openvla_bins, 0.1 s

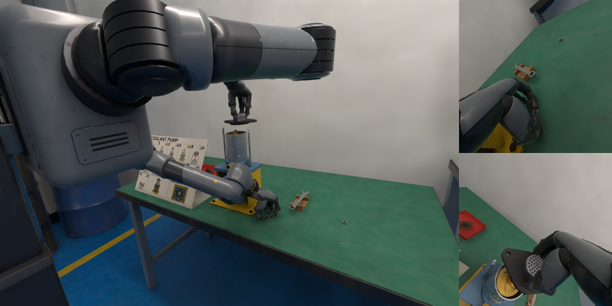R 40 -147 839, 9 96 27, 56 -27 78, 39, tips 17 17 124, 26 73 125, 6 72 124, -14 43 56. L 142 240 797, 8 96 28, -84 21 -49, 2, tips 18 -32 107, 25 -56 108, 6 -45 63, -14 -42 57. Base. Camera 456, -8 -96 -27

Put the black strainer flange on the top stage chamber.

127 129 128 128 128 128 64 128 128 128 128 128 128 128 128 128 128 128 128 128 128 128 128 128 128 0 128 128 128 128 128 128 128 128 128 128 128 128 128 128 128
